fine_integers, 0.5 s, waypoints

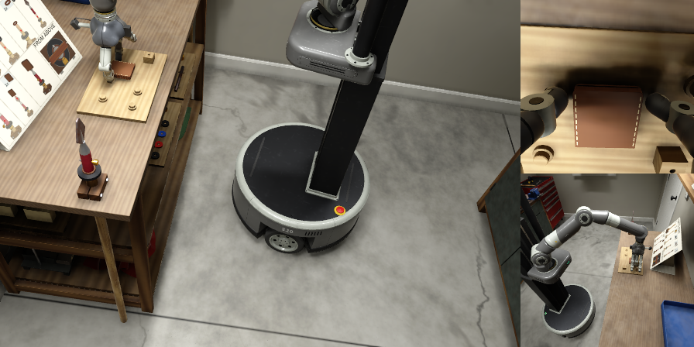R 652 348 891, -1 -2 -100, 17 -99 2, 72, tips 0 -49 176, 30 122 159, 0 47 178, -30 125 157. Base. Camera 30 1438 1914, 7 -63 -77, -96 -25 12
65213,34779,89095,31089,2620,-197,7209,0,-4877,17576,3034,12247,15903,0,4662,17834,-3034,12458,15714,0,0,0

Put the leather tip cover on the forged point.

65139,34744,89076,31107,2608,-154,6152,0,-4454,17577,3034,12335,15814,0,4131,17735,-3034,12369,15784,21,4,-2
